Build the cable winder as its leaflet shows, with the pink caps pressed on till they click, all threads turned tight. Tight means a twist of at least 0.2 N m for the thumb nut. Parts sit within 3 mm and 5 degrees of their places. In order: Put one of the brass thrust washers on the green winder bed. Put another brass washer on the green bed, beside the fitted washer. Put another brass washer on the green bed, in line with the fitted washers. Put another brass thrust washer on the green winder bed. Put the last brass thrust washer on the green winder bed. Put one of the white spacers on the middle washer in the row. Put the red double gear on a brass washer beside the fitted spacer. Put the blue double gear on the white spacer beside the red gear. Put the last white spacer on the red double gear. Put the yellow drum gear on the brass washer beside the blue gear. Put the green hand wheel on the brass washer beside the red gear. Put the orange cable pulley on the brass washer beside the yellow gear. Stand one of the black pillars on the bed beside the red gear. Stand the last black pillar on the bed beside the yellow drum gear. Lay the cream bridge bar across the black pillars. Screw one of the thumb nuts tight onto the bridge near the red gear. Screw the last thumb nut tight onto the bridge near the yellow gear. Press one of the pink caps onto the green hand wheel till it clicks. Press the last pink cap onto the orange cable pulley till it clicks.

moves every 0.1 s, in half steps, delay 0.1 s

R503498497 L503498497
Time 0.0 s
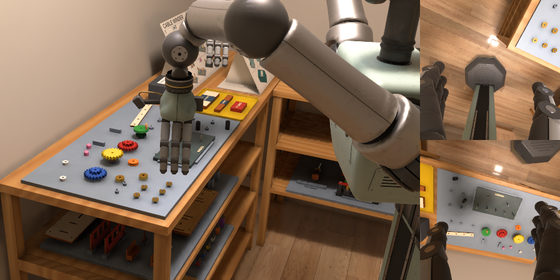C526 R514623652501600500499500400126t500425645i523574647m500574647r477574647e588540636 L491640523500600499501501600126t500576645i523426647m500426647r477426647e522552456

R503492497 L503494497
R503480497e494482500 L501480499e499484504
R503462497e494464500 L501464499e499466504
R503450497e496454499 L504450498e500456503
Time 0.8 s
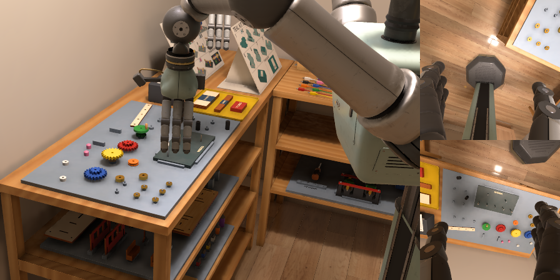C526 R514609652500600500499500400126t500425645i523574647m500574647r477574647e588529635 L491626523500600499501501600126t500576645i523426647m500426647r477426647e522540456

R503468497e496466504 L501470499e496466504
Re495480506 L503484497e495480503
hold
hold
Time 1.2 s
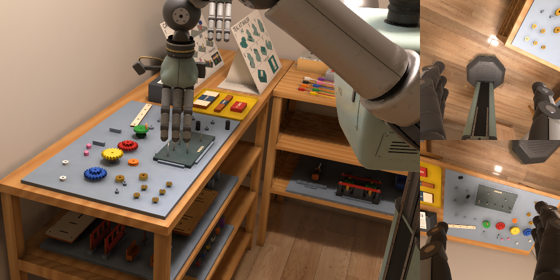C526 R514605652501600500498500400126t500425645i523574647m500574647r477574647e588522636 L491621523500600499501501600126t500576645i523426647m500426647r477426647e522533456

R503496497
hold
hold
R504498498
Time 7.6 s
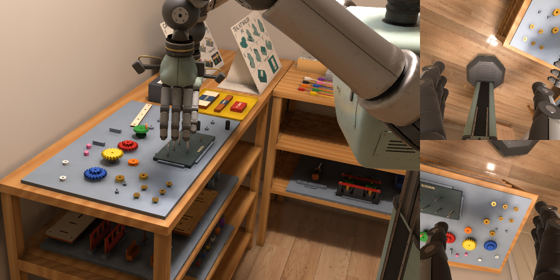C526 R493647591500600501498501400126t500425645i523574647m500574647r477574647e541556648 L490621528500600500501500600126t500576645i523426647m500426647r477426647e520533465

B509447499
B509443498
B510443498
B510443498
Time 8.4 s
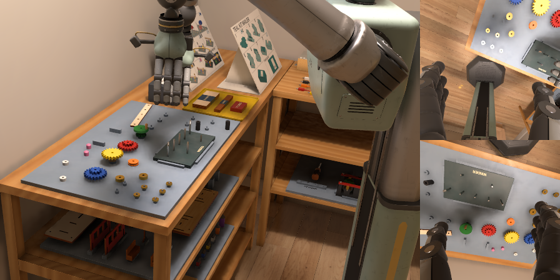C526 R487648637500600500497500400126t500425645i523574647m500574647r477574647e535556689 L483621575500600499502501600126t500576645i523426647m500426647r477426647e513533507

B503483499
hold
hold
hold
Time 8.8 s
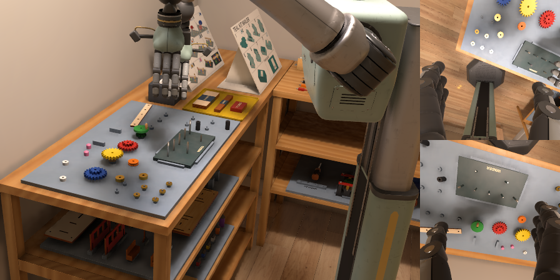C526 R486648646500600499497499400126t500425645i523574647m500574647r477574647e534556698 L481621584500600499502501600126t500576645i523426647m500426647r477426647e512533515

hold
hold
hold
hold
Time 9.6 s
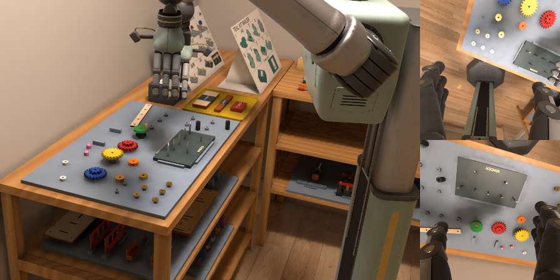C526 R486648645500600500497500400126t500425645i523574647m500574647r477574647e534556698 L481621583500600499502501600126t500576645i523426647m500426647r477426647e512533515

Ri500516492r500516492
Ri500519489r500519489
Ri500514492r500514492
Ri500515489r500515489
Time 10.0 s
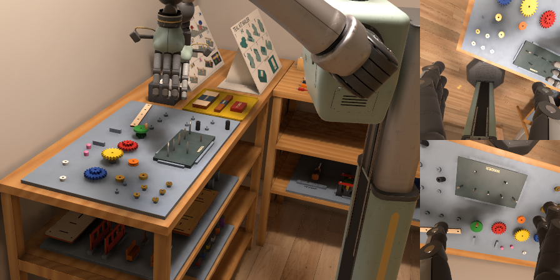C526 R486648646500600500497500400126t500425645i523589639m500574647r477589639e534556698 L482621583500600499502501600126t500576645i523426647m500426647r477426647e512533516

Ri500512491r500512491
hold
hold
R501498496500502500500t500503500m500498500 L504500495
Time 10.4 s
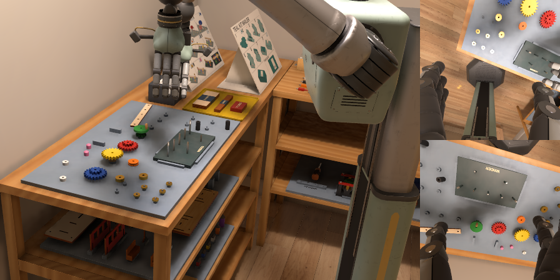C526 R486648646500600500497500400126t500424645i523603629m500574647r477603629e534556698 L482621583500600499502501600126t500576645i523426647m500426647r477426647e512533515

R501498490500504500500t500506500m500494500e495488490 L504498490e506492500
R499498480500508500500t500509500m500491500e489480482 L504498474e513482488
R495496472500514500500t500510500m500490500e483484477 L506498457e511486470
R493496459500520500500t500510500m500490500e473492473 L507498437e507494450
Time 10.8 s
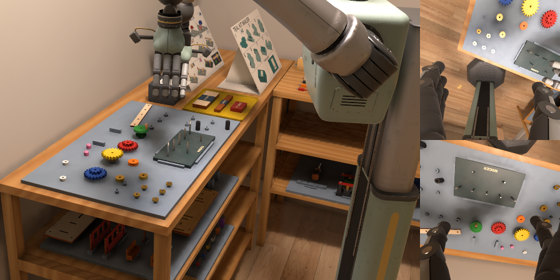C526 R485648644500600500494500400121t500430645i523603629m500568647r477603629e533554696 L482621581500600499502501600126t500576645i523426647m500426647r477426647e513531514

R490498448500526500500t500509500m500489500e467496468 L508500422e509498436
R488498444500530500500t500507499m500489499e465496464 L507500413
R486498443499530502500t500506499m500489499 L508498412
R488498444499530502500t500506500m500489500 L510498410
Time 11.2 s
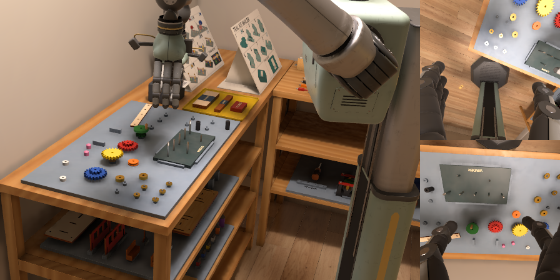C526 R482648633500600499473500404095t500441645i523603629m500553647r477603629e525552687 L483621563500600500502500600126t500576645i523426647m500426647r477426647e517530496

R488498444499530502500t500507500m500489497 L508498412
R489498443500530500500t500508500m500489492 L508498412
R488498444500530500500t500509499m500489487 L510500410
R486500443499530502500t500509498m500489487 L508500412e533504438
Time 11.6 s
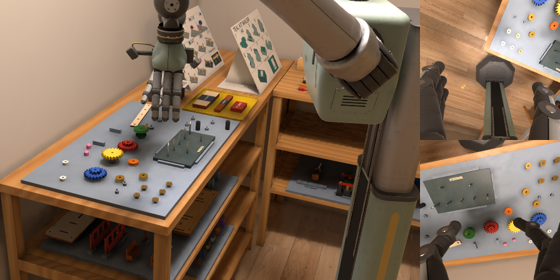C526 R479648620500600499452499412074t500448645i523603629m500539642r477603629e518553679 L484621544500600500502500600126t500576645i523426647m500426647r477426647e523531479

R488502444499530502500t500509495m500490491 L508498412
R488512444499530502500t500509492m500490496 L508498412
R489526445499530502500t500509489m500491498e467518450 L508500412
R487548446499532502500t500510488m500495500e465528448 L507500413
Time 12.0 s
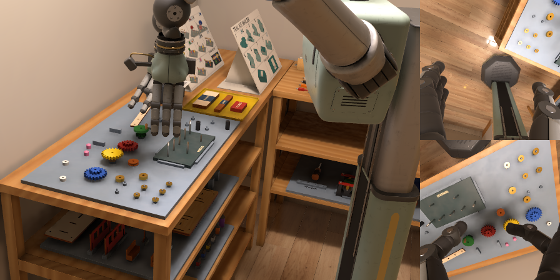C526 R476650608499600499433498426051t500459640i523603629m500527631r477603629e511555669 L485621525499600500502500600126t500576645i523426647m500426647r477426647e532534465

R487566446499530502500t500510491m500496500e464542447 L507498413
R487580446500530500500t500509495e462554443 L507498413
R487584446499530502500t500507498e465560440 L509498414
R488586447499530502500t500506500e471562440 L509498414
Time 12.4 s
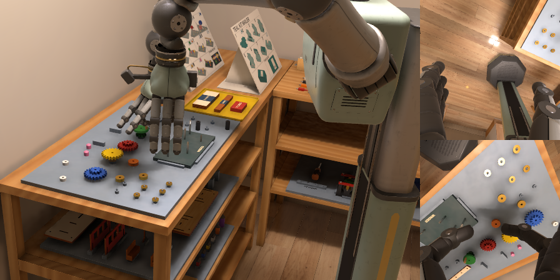C526 R473665596499600499418498443034t500470629i523603629m500522631r477603629e504565657 L486621505500600500502500600126t500576645i523426647m500426647r477426647e541538454

R488588447500530503500t500505501e475570441 L509498414
R487584448500530503500e479578445 L509498417
R488580450499528502500t500502500e483574443 L508498422
R490568462499522502500e493556451 L506498439e523504486
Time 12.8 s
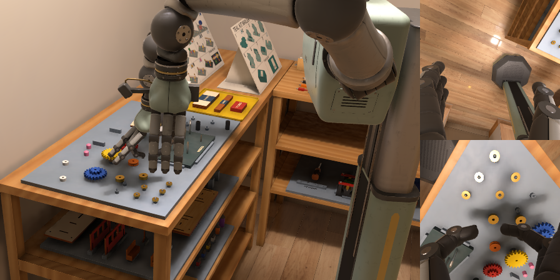C526 R470682585498600500408498461029t500475629i523603629m500522631r477603629e500577647 L487621489500600500502500600126t500576645i523426647m500426647r477426647e548542447

R494554473499518502500 L506500457e518496495
R496532486500510503500 L505498476
R500516494500504503500 L504496490
R503504497499502502500
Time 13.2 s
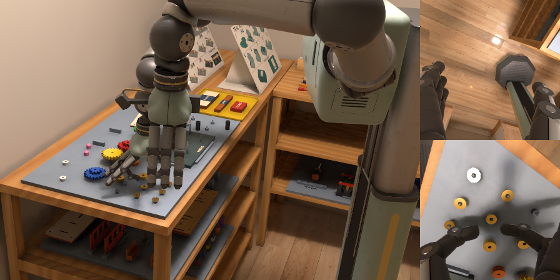C526 R468694578497600500404497474028t500476629i523603629m500522631r477603629e499587638 L488622477500600500502500600126t500576645i523426647m500426647r477426647e553543444

hold
L503498503
hold
hold
hold
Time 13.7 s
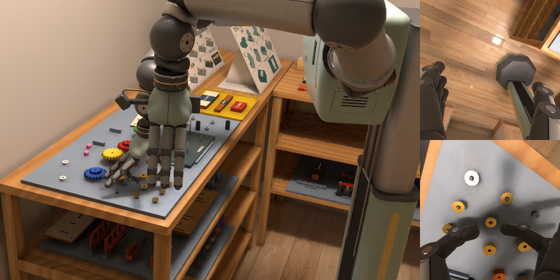C526 R468695578497600500403497475028t500476629i523603629m500522631r477603629e499588638 L488621477500600499502501600126t500576645i523426647m500426647r477426647e553543444

R502498504
R502498507 L503496505
R500498506
L505496504
hold
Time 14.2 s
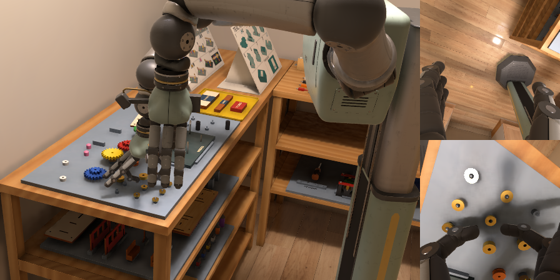C526 R468695579497600500403497475028t500476629i523603629m500522631r477603629e499587638 L488621478500600499502501600126t500576645i523426647m500426647r477426647e553543444

hold
hold
R502502501
R500504500
R498504499
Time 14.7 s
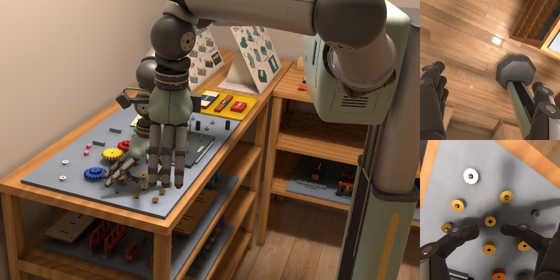C526 R468695578497600500403497475028t500476629i523603629m500522631r477603629e499588638 L488621478500600499502501600126t500576645i523426647m500426647r477426647e553543444

R500502500
R502506501
R502508501
R503508503
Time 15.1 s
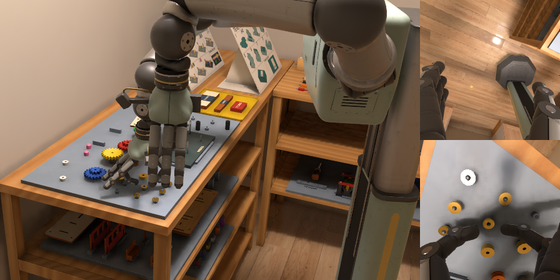C526 R467697578497600500403497474028t500476629i523603629m500522631r477603629e499589637 L488621478500600499502501600126t500576645i523426647m500426647r477426647e553543444

R503508503
R502510504
R500508503
R502508501
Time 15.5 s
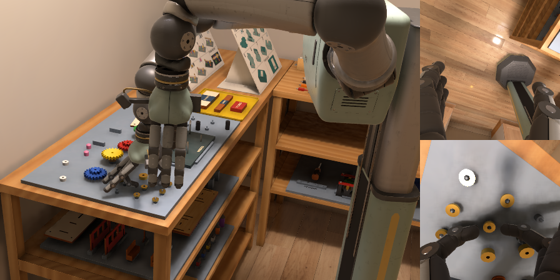C526 R467699578497600500403497475028t500476629i523603629m500522631r477603629e499590637 L488621478500600499502501600126t500576645i523426647m500426647r477426647e553543444

R502508501
R502508501
R503508503
R503510503
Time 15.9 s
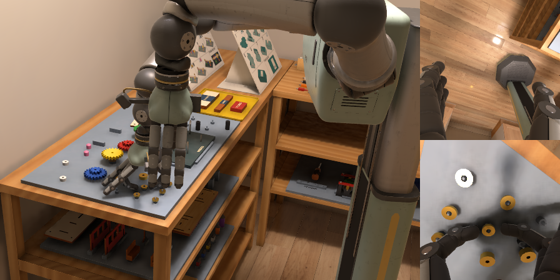C526 R467701578497600500403497474028t500476629i523603629m500522631r477603629e499592636 L488621478500600499502501600126t500576645i523426647m500426647r477426647e553543444

R502510501
R502498501
hold
Rt500500501
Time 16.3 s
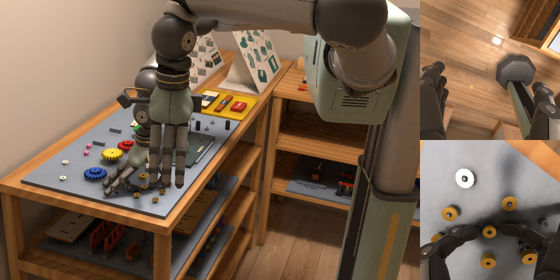C526 R468701578497600500403497475028t500476628i523603629m500522631r477603629e499592636 L488621478500600499502501600126t500576645i523426647m500426647r477426647e553543444

hold
hold
hold
R503490503
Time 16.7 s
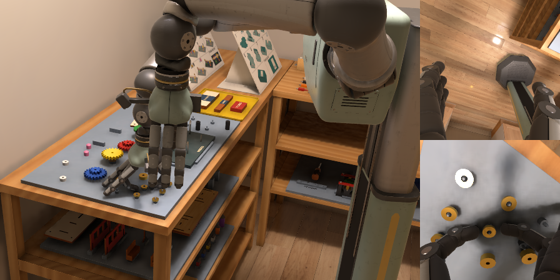C526 R467701578497600500403497475028t500476629i523603629m500522631r477603629e499592636 L488621478500600499502501600126t500576645i523426647m500426647r477426647e553543444

R503484503
R500486503
hold
hold
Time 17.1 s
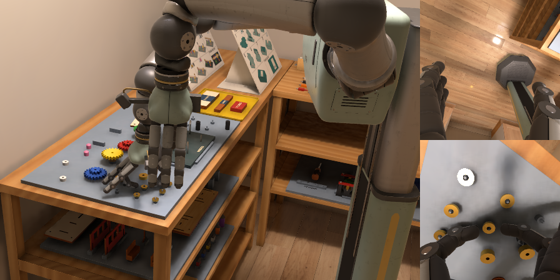C526 R467699578497600500403497474028t500476629i523603629m500522631r477603629e499591637 L488621478500600499502501600126t500576645i523426647m500426647r477426647e553543444

hold
Rt500504500m500496500
Rt500505500m500495500
Rm500495500
Rt500504500m500495500
Rt500503500m500495500
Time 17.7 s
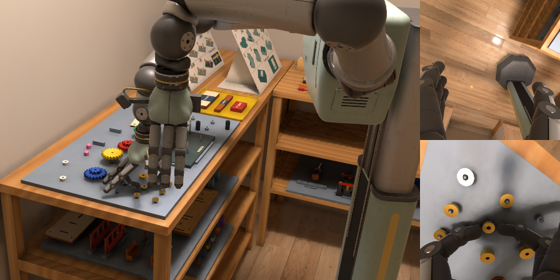C526 R467699578497600500403497475019t500480629i523603629m500517631r477603629e499591637 L488621478500600499502501600126t500576645i523426647m500426647r477426647e553543444

Rt500503500m500495500
Rt500503500m500495500
Rt500504500m500495500
Rt500500499m500498499
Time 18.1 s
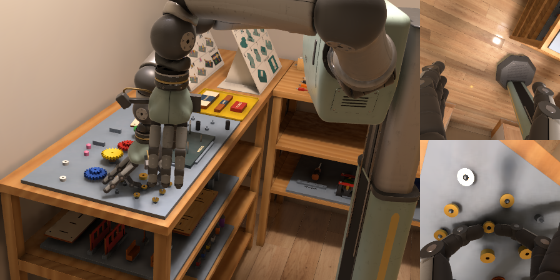C526 R467699578497600500403497475012t500483630i523603629m500513631r477603629e499591637 L488621478500600499502501600126t500576645i523426647m500426647r477426647e553543444

Rt500502498i500498502m500496497r500498502
Ri500495504m500495496r500495504
Rt500503498i500494505m500494497r500494505
Rt500504498i500494505r500494505
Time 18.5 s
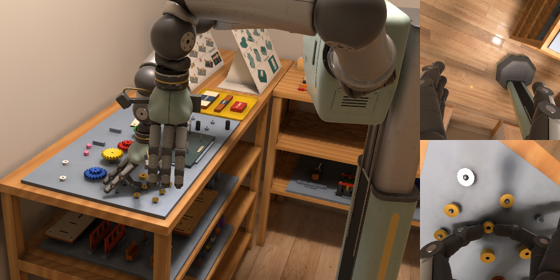C526 R467699578497600500403497475011t500483629i523599632m500512630r477599632e499591637 L488621478500600499502501600126t500576645i523426647m500426647r477426647e553543444

Ri500494505m500493497r500494505
Rt500505498i500494505m500492497r500494505
R502496501i500493505m500491496r500493505
R503490503
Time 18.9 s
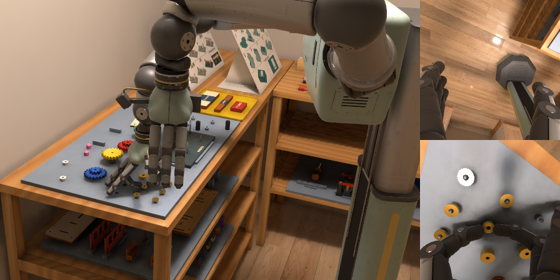C526 R467699578497600500403497475011t500483629i523594637m500511631r477594637e499591637 L488621478500600499502501600126t500576645i523426647m500426647r477426647e553543444

R504476501
R502456501t500506497i500497502r500497502
R503440505i500496502r500496502
R506432511
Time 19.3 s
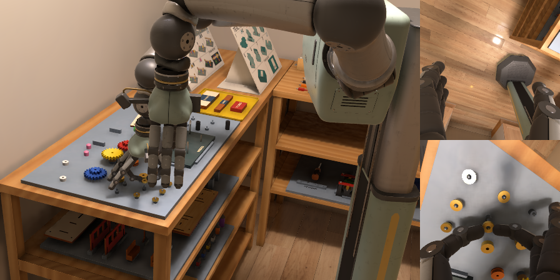C526 R467691578497600500403497475010t500483629i523588641m500511631r477588641e499586639 L488621478500600499502501600126t500576645i523426647m500426647r477426647e553543444

R512434526e505458531
R517444547500502500500i500496502r500496502e507460546
R523462571i500495502r500495502e513472567
R529480589498504499500e520484584
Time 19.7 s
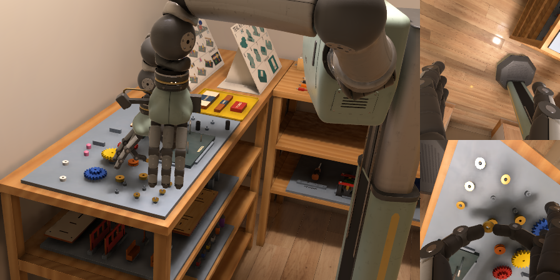C526 R470680585496600500403496475010t500483629i523584642m500511631r477584642e500579646 L488621477500600499502501600126t500576645i523426647m500426647r477426647e553543444

R533494598i500496502r500496502
R534498601500504500500i500497502r500497502
R534500601500504500500
R535498603501504498500e544494586
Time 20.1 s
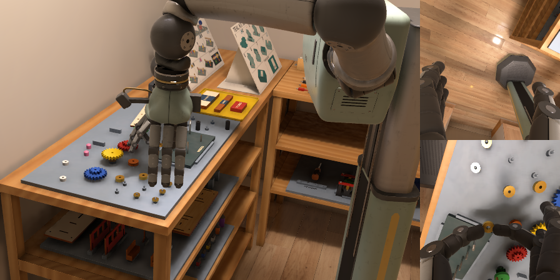C526 R477678609496600499402496478010t500483629i523579645m500511631r477579645e508577672 L488621478500600499502501600126t500576645i523426647m500426647r477426647e553543444

R534502601501504498500e548494582
R532510597500504500500e550502576
R528520586500504500500
R523528568
